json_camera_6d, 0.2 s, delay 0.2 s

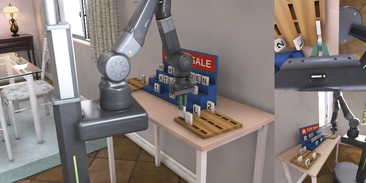R 213 73 1383, 4 94 33, -89 18 -41, 11. Base. Camera 1391, -5 -94 -33
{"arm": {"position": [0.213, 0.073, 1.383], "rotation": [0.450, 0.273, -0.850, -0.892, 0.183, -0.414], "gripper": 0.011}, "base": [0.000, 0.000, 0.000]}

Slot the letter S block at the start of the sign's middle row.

{"arm": {"position": [0.203, 0.018, 1.401], "rotation": [0.647, 0.222, -0.729, -0.761, 0.243, -0.601], "gripper": 0.000}, "base": [0.000, 0.000, 0.000]}
